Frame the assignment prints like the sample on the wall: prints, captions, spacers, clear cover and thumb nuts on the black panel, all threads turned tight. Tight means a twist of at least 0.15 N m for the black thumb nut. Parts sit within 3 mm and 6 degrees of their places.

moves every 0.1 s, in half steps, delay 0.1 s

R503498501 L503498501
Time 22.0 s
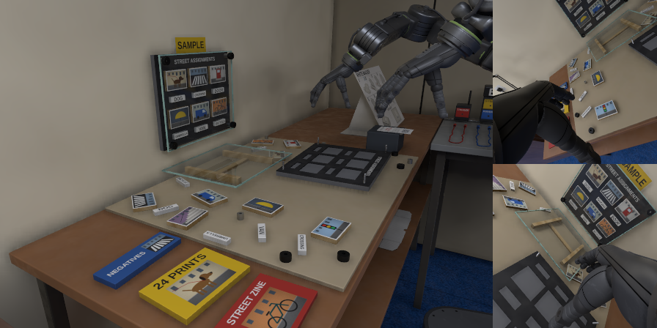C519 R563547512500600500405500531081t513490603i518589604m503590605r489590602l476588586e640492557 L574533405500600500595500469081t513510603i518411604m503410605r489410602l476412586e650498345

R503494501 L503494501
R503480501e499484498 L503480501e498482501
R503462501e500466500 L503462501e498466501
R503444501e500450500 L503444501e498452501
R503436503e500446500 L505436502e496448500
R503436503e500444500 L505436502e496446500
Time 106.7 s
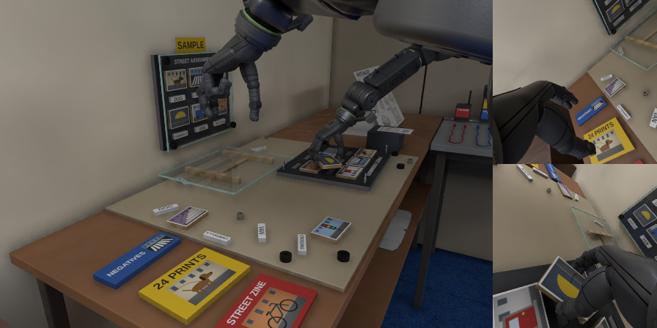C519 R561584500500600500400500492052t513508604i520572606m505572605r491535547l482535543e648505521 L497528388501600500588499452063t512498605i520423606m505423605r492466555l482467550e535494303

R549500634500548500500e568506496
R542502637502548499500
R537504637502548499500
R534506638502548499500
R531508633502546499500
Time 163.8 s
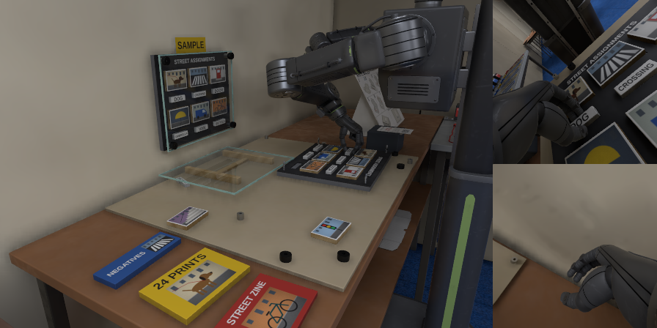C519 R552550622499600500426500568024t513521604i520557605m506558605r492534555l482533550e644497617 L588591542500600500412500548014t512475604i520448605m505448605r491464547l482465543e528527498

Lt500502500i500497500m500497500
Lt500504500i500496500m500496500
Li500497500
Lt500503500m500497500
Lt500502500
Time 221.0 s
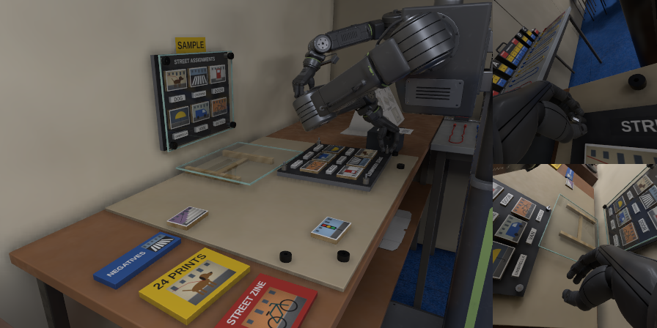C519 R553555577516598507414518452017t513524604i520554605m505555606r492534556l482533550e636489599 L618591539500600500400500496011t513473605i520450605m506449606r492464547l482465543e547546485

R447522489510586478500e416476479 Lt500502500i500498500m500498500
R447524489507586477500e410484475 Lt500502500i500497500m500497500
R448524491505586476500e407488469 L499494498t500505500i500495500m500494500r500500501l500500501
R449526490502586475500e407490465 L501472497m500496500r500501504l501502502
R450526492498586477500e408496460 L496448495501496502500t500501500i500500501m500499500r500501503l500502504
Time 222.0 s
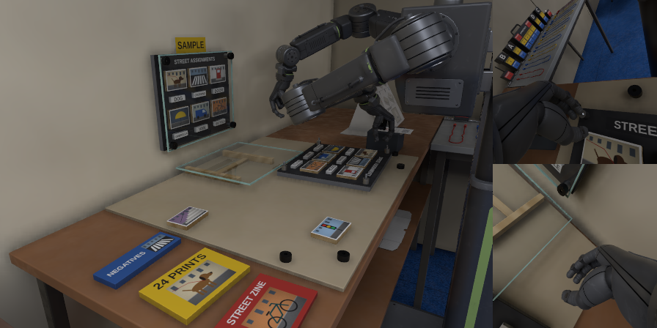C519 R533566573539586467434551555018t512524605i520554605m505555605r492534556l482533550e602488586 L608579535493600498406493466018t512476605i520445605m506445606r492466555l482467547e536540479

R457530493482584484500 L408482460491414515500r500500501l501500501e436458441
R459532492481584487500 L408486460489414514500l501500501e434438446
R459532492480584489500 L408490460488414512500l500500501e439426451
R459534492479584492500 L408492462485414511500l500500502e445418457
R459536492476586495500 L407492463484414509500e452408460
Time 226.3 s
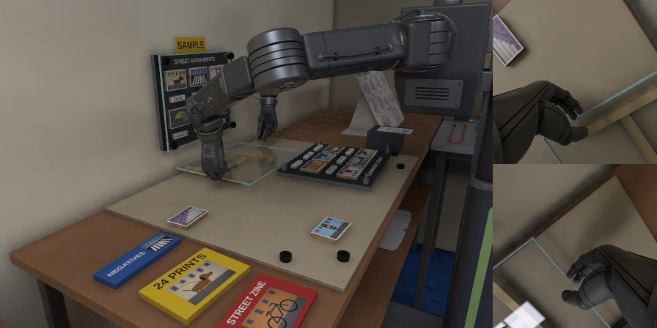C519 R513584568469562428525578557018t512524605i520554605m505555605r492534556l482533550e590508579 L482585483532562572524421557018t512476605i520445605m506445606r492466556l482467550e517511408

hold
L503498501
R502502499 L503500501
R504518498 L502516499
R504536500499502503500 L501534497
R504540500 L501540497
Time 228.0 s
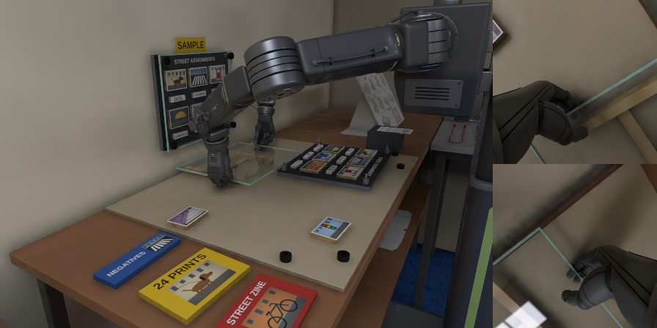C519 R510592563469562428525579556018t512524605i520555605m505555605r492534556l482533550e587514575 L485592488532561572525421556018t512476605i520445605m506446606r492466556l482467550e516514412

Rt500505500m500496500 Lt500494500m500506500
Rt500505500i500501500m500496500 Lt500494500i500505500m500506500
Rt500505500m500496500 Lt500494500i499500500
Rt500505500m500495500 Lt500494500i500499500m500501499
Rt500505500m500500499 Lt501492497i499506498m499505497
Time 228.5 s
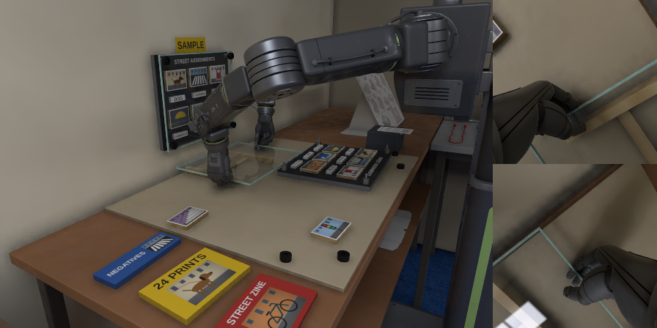C519 R509592563469562428525579556008t513531605i520554605m505550606r492534556l482533550e587514575 L485592488532561572525421556006t513469605i520449606m506452607r492466556l482467550e516514412

Ri500499500m500499500 Lt503479490i498514495m499513493r500500498l500500498
Rt501514494i499492498m499492496r500500499l501500499 Lt505469481i496520492m498519489
Rt503526486i498485495m499484492r500500497l501500498 Lt505466478i496519491m498519488r500500497l501500498
Rt505533478i497481492m499480488 Lt505467480l501500498
Ri498484493m499481489l500500498 Lr500500498
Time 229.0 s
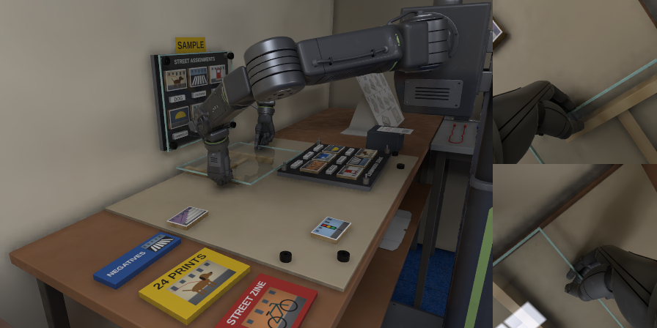C519 R509592563469561428525579556001t513536604i520551605m506549605r492534554l482533549e587514575 L485592488532561572525421556000t512465604i519452605m505453605r492466553l482467548e516514412

Rt505531480i498484494m498481489r500500498l500500498 Lt505468480i495517493r500500498l500500498
Rr500500498 Li494516493m499518489r500500498l500500498
Rr500500498l501500498
Lr500500498l500500498
Rr500500498l500500498
hold
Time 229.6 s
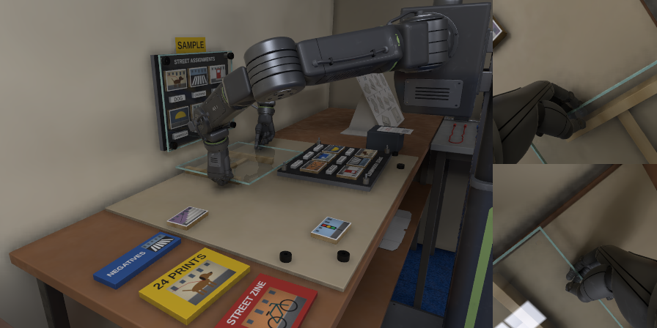C519 R509592563468561427525579556000t513537603i520551604m506548605r492533550l483533545e587514575 L485592488532561573524420556000t515466604i524453605m505454605r492467550l482467544e516515411

Li492517492r500499498l500499499
Rm498481488r500501498l500501498
hold
hold
R508482499 L505480496
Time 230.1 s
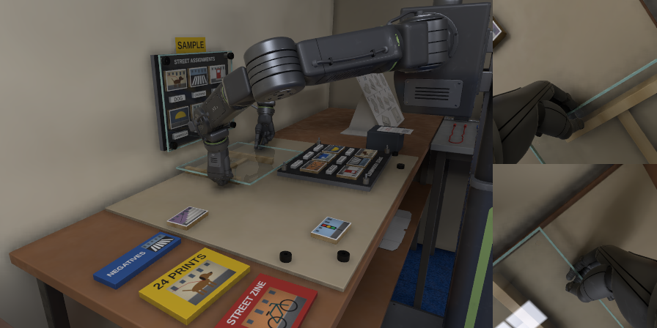C519 R509592563468561427525579556000t513537603i520550604m504548605r492534548l482534543e587514575 L485592488532561573524421556000t512465603i519452605m505453606r492466548l482466543e516514412

R511464495 L508464494t505469481m499519488r499499499l500499499
R518444492r500501499l500501500 L517444488e505470478
R526434489 L526436484
R531436486 L529436482
R531446486 L529446482
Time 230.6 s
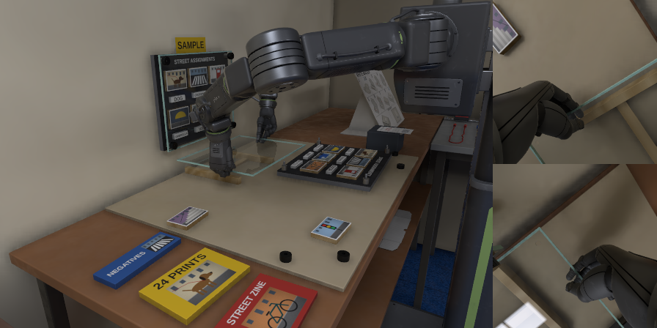C519 R512583561468561428525579556000t512537603i520550604m504548605r492535547l482535543e591506579 L488583486532561573525421556000t512465603i519452605m505453606r491465547l482465542e517510406

R524464489 L521464488
Re503478501
L505492498
hold
hold
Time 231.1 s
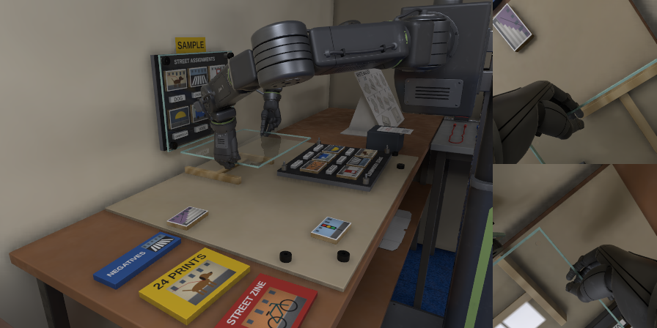C519 R515579560468561427525579556000t512537603i520550604m504548605r492535547l482535543e593501581 L490579484532561573524421556000t512465603i519452605m505453606r491465547l482465542e518508403

R504496500
L504496498 B497499500
B487494500
B474488500
B461483500
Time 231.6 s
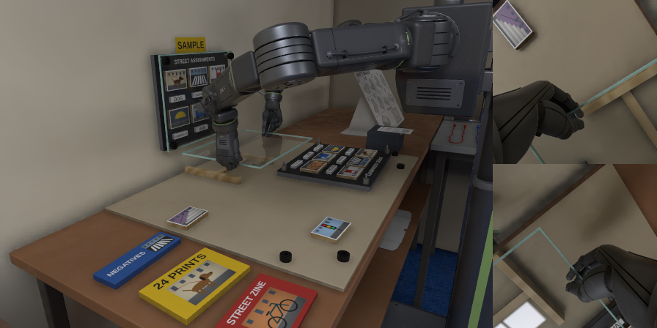C519 R519579559469561427525579556000t512537603i520550604m504548605r492535547l482535543e599500580 L495579484532561573524421556000t512465603i519452605m505453606r491465547l482465542e524508402

R516490502t505530481m499480487r499501500 B452479500
B447477500
B446476500
L496500500 B449478499
Lt504469482m499519487r500499500 B457481499
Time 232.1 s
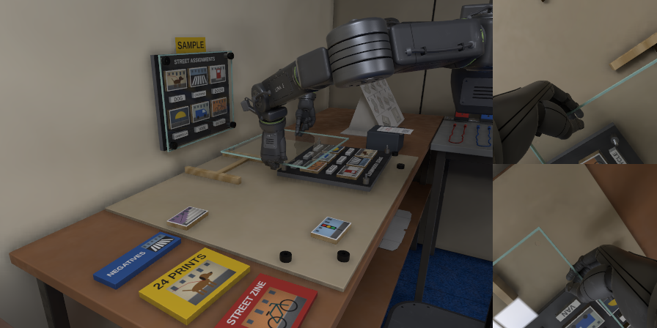C519 R551578555468561427525579556000t513536603i520550604m506548605r491536547l482535543e628501576 L526578479532561573525421556000t512465603i519452605m505453606r491465547l482465542e554508398

B467486500
B480491501
hold
hold
R513500505499498498500 L517500503499498498500 B500500500
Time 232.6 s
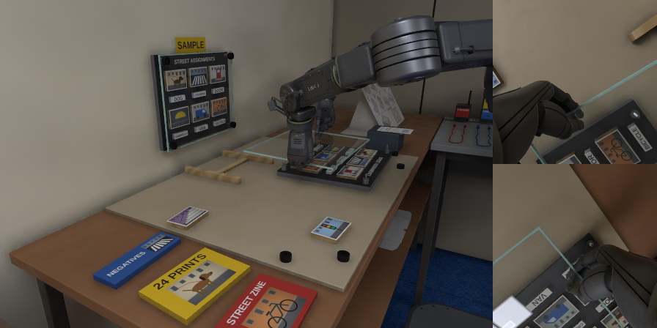C519 R561578553468561427525579556000t513536603i520550604m506548605r491536547l482535543e638501574 L536578478532561573524421556000t511465604i519452605m505453606r491464547l482465542e564508397

R539496509 L544496506
R571492516499496498500 L582492512499496498500
R587494522501494497500e555498543 L600496517499496498500
R588506526500494496500 L606508521498494496500
R584516526501494493500 L601518520498494495500
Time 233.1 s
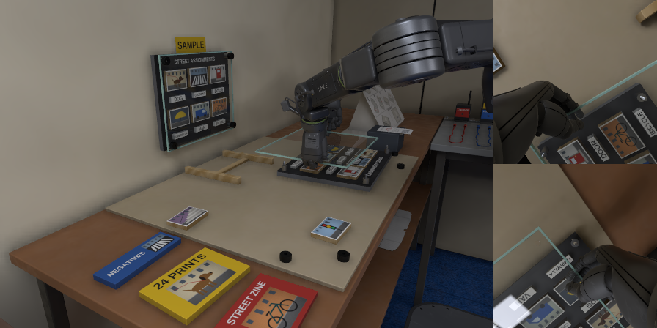C519 R573578556471561426524580555000t513537603i520550604m506548605r491536547l482535543e648499581 L550579480531560574522420556000t511465604i519452605m505453606r491464547l482465542e566508394

R571526521 L584526517
R555532515500496496500 L564532511
R534524507501496497500 L539524504
R517514503 L521514502497500499500
hold
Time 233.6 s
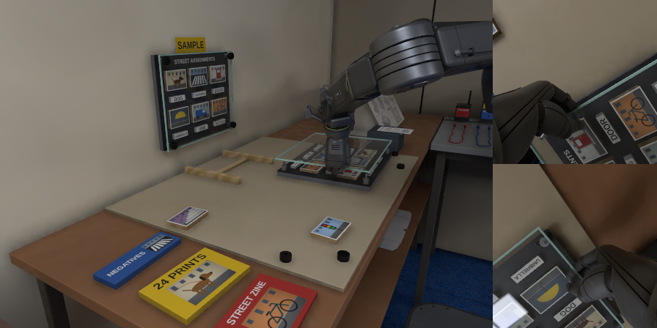C519 R583584559474561425525579556000t513537603i520550604m506548605r491536547l482535543e655501585 L562584483531560574519420557000t511465604i518452605m505453606r491464547l482465542e565511395

hold
hold
Rt505530482i497486494m498479486
R504500500 L504500498
R507504501 L504502500i498517492m498520486
R509506500e506516504 L504506500
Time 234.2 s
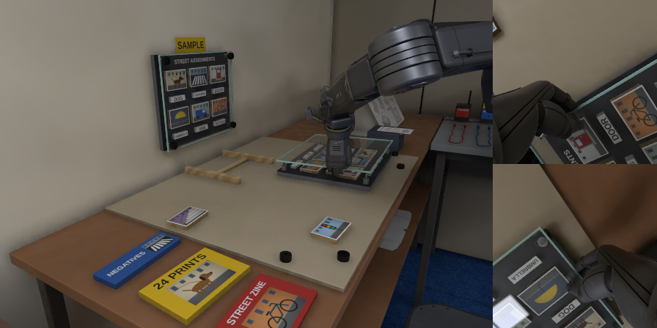C519 R583584559475561425525579556000t512537603i518550604m505548605r491536547l482535543e655501585 L562584483531560574518420557000t511465604i518452605m505454606r491464547l482465542e565511395

R507508501 L504506500
R505508502 L504508500
R503510501 L504510498
R502510499 L502510499
L502506499
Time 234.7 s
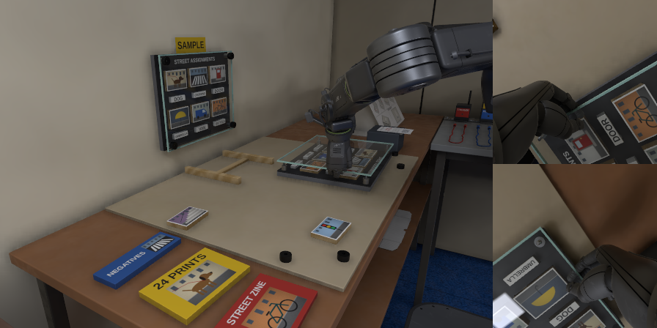C519 R583586560474561425525579556000t512536603i518550604m504548605r491536547l482535543e656504586 L563586483531560574518420557000t511465604i519452604m506454605r491464547l482465542e565512396

Li498516493
R504498500
hold
R504498500502502499500 Li493513494
hold
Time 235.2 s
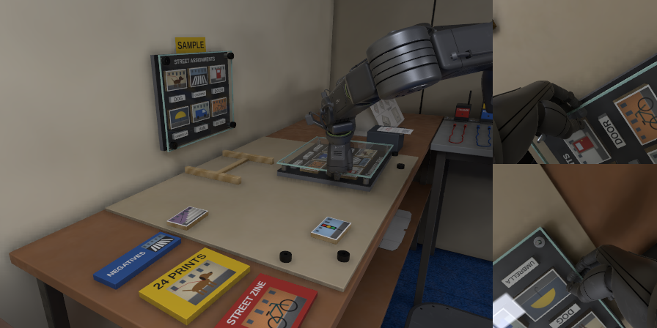C519 R584587560474561425525579556000t512536603i518550604m504548605r491536547l482535543e656505586 L563587483531560574518420558000t513466604i524453604m506454605r491464547l482465542e565512396

L500496500497502503500
Li497516493
hold
L502498499
R503504501i500487495m499479485 L500504500
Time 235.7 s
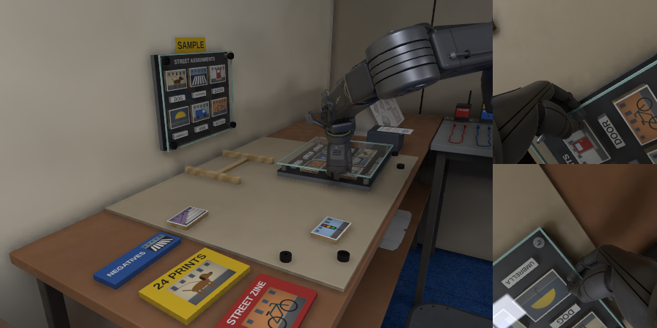C519 R584587560474561425525579556000t512536603i518550604m504548605r491536547l482535543e656504586 L563587483531561573519421558000t513466604i524453604m506454605r491464547l482465542e565512396

R503508501 L500508500
R503512501 L500512500
R503512501 L500510500e496502511
L500508500t504468481i493514494e495496509
hold
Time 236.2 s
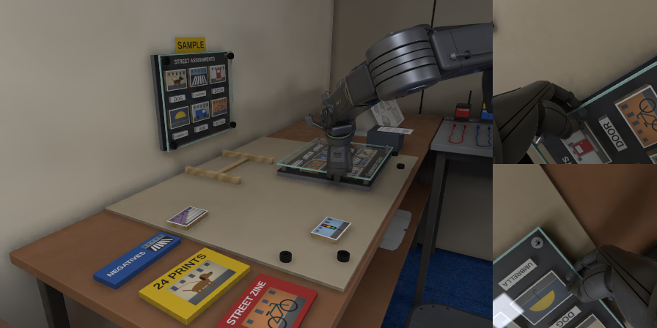C519 R584589560474561425525579556000t512536603i520550604m505548605r491536547l482535543e655506586 L563589483531560574518420558000t513466604i524453604m506454605r491464547l482465542e565512397

hold
Li494516493
hold
hold
Rt502517492i499494498m499489493 L500502500500500500500t503483493i499508497m499511494
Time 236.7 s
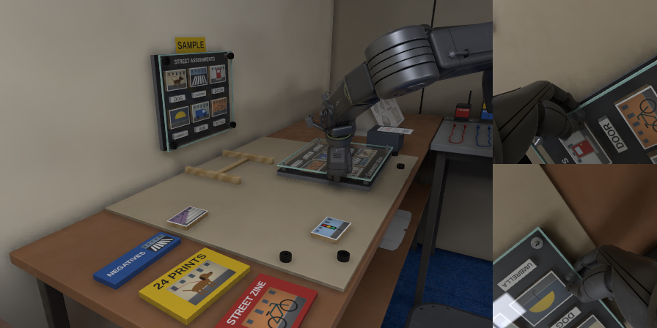C519 R584589560474561425525579556000t513536604i520549604m505548605r491536547l482535543e655506586 L563589483531561573519421558000t512466604i520452605m506454605r491464547l482465542e564512397

Rt500501500i500499500m500501500 Lt501500500i501500500m501500500
Rt500499500i500501500 Lt501501500i501499500m500499500
R500502500500498500500t500499500i500502500m500502500 Lt500501500i501499500m499498500
Rt500499500i500502500m500503500 Lt500501500i500498500m500497500
Rt500499500i500502500m500504500 Lt500501500i500498500m500496500
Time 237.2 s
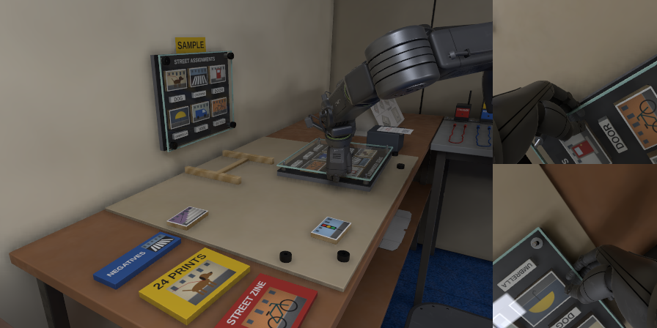C519 R584589560474561425525579556004t512533604i520552604m505548605r491536547l482535543e655506586 L562589483531560573519420558004t512469604i521450605m506454606r491464547l482465542e564512397

Rt500499499m500505500 L503502501t500505500i500496500m500493500r500500502l500501503
Ri500499500m500506500 Lt501506500i499497500m499492500r500501503
Rt500499499i500498500 Lt501506500i499499500m499491500r500503504l501502505
Ri500497500m501507501 Lt501502500m499490501r500501505l500501502
R507502506t501500500i500496499m501508501 L499502494m499489502
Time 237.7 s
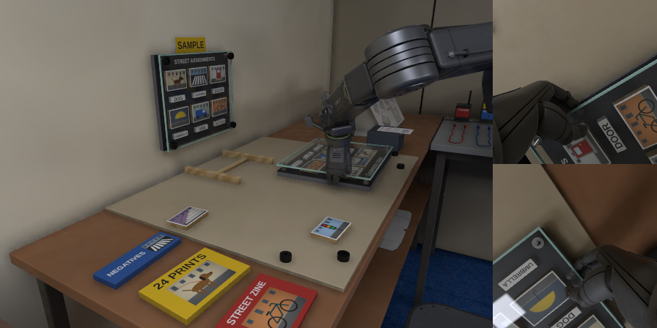C519 R584589559474561425525579556006t512531603i520551604m505548604r491536547l482535543e655506586 L562589483531561573519421558013t513475604i520447605m505453603r491466552l482467547e564512398

R512502517i500497500m501509502 L494502483t500499500m499489503r500500503l500500501
R519502527 L490502472m499488503r500500502
R522500534m501509502 L484502464m500487504
R519484529t500501500i499498499m501506502 L485486467r500500501l501500501
R513456520m500501501 L489458476l501500501
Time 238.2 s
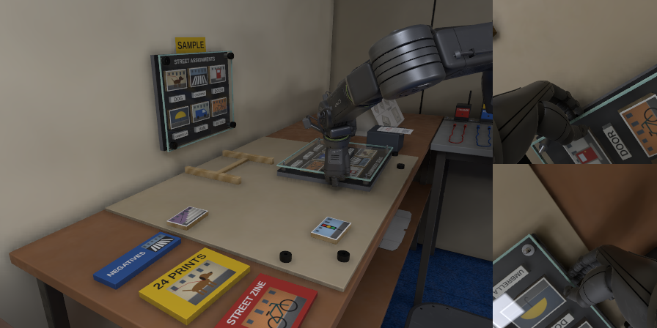C519 R586589564475561425525579556009t513531603i520548604m506557606r491536547l482535543e658506587 L560589478531561573519421558017t513474604i520448605m504441606r491466555l482467548e566512393

R509446511t500499501i499500500m499496500r500499501l500499501 L496446486m501503500l500500501
R506458504t500496501i500503501m499495499r500499504l500500502 L499458494m501507499l500500502
Ri500504501r500499503l500499503 Lm501507499
Rr500499505l501498503
Rt500498500i500502501m500499500l501498504
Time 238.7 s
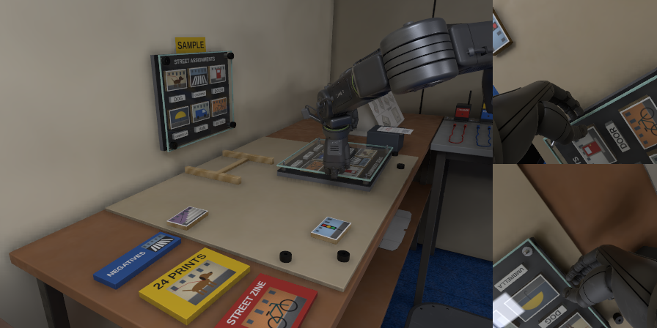C519 R587582566474561425525579556012t513528604i520551605m505553605r491534551l481534546e661503588 L559582477531561573519421558014t513474604i520448605m506447606r492466555l482467550e568510390

Rr500499504
R502492499501498502500t500496500i500504500m500503500r500500502l500500503 L503494501
R504468498504482500500t500491500i500509500m500508500r500500502 L503474501
R505440498508462499500m500508500e490464493 L503454501
R505432496513442499500t500494500 L502456499
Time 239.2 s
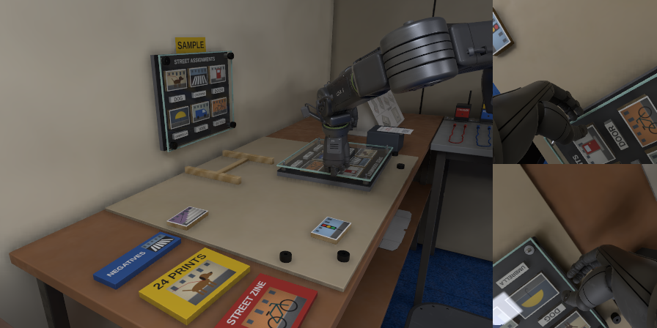C519 R587578566480563425520578559026t513520604i520559605m505559605r491534555l482533550e661501588 L559579477531561573519421558014t513474604i520448605m506447606r492466555l482467550e568509390

R502438495514426498500
R499452494515418500500m500501500
R496462495516416502500
R497472493517414503500e467482480
R497476493517414508500
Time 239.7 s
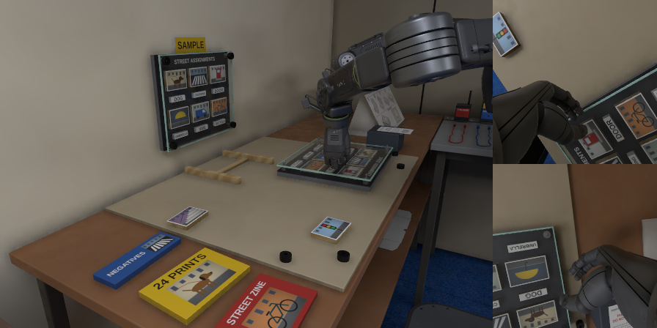C519 R588569565521571432484571569031t513518604i520561605m505561605r491534555l482533550e656495585 L559576477531561573519421558014t513474604i520448605m506447606r492466555l482467550e568507389

R498480495517414508500
R499484492516414511500
R501488493514414511500
R502490490511414515500e497492497
R506490489509414516500e504488500
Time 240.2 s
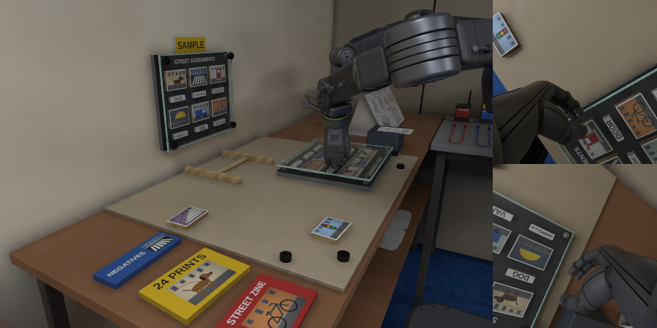C519 R589566564548579462441561553031t513518604i520561605m505561605r491534555l482533550e653493583 L559576477531561573519421558014t513474604i520448605m506447606r492466555l482467550e568508389

R508490490507414516500
R512492488506414517500
R517496488504414518500
R520498487501414517500
R525500487501414517500e532506517
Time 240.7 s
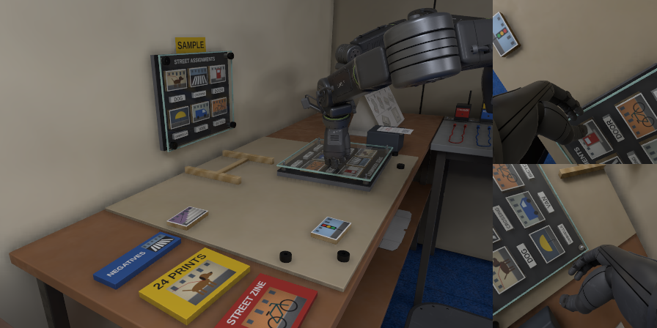C519 R591565563551586497414551509031t513518604i520561605m505561605r491534555l482533550e657492585 L559576477531561573519420558014t513474604i520448605m506447606r492466555l482467550e568508389

R528500483498414516500e533504516
R530500484495414518500
R534502483492414517500
R538504481489414516500
R542506481489414516500
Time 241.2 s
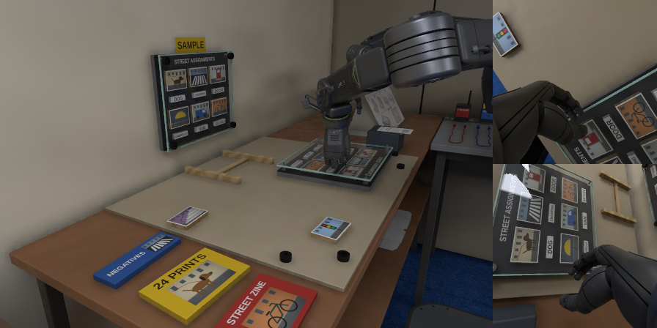C519 R596566560534592520420540456031t513518604i520561605m505561605r491534555l482533550e665495589 L559576477531561573519420558014t513474604i520448605m506447606r492466555l482467550e568508389

R546506480489416514500
R548508481488416512500e539520513
R550508480484414509500
R552510479484414507500
R554512478483414506500
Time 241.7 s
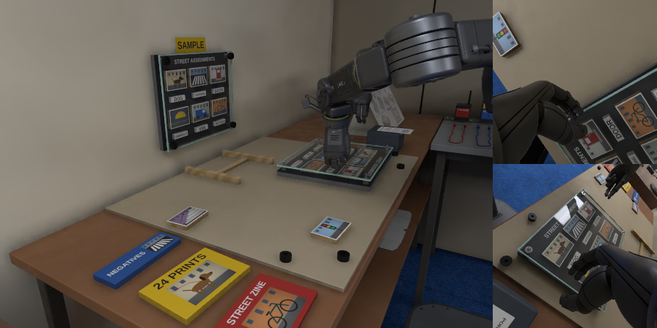C519 R605567557512596526457528414031t513518604i520561605m505561605r491534555l482533550e674499592 L559576477531561573519421558014t513474604i520448605m506447606r492466555l482467550e568508389

R556516477482414504500
R557518476481414502500
R557520476482414499500e501524502
R557522476481414497500e489516500
R556526477482412495500e476500495 Le498500501
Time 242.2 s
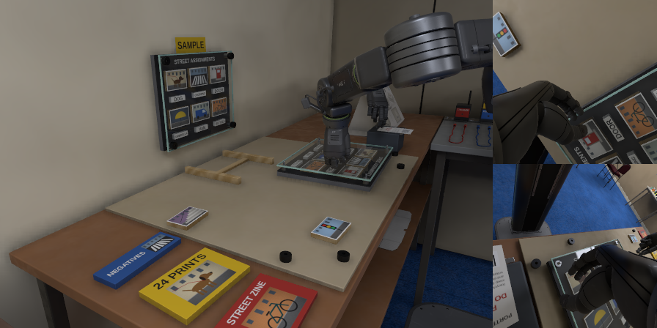C519 R615571552498599516514516402031t513518604i520561605m505561605r491534556l482533550e676505593 L559576477531561573519421558014t513474604i520448605m506447606r492466555l482467550e568507389

R556530477481412493500e461484491 Le499504503
R554538478485414491500e445476485
R550546480486416489500e435478481 Le498496501
R541560484489426490500e431492478
R532568488491440491500e438512479
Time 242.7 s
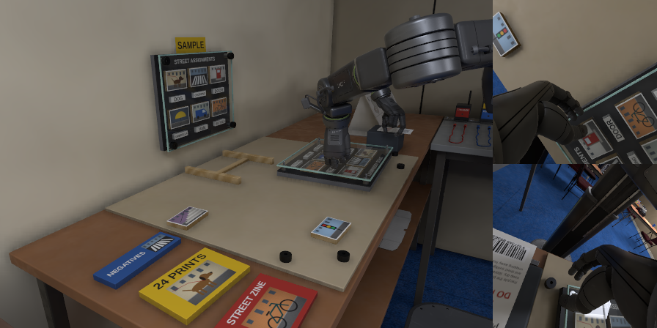C519 R625580547498600503567504426031t513518604i520561605m505561605r491534556l482533550e667502590 L559576477531561573519420558014t513474604i520448605m506447606r492466555l482467550e568507389

R520554491495460494500e456518485
Re474516490
hold
hold
R503500501
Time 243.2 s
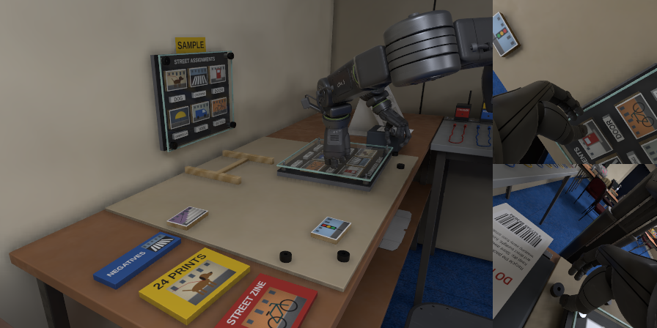C519 R628587546500600501579500439031t513518604i520561605m505561605r491534556l482533550e661504588 L559576477531561573519421558014t513474604i520448605m506447606r492466555l482467550e568507389

hold
R503514501
R505536502
R507550501498502501500
R507546501e489524494
R504530500e489514494
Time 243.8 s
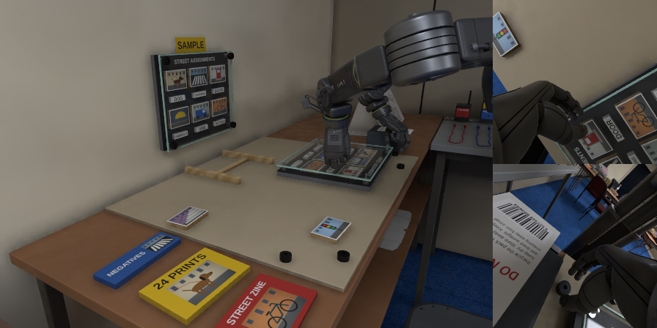C519 R628593546501600500579500438031t513518604i520561605m505561605r491534556l482533550e660508588 L559576477531561573519421558014t513474604i520448605m506447606r492466555l482467550e568507389

R503516501e495506498
hold
hold
Rt500505500i500495500m500494500
Rt500510500i500490500m500490500
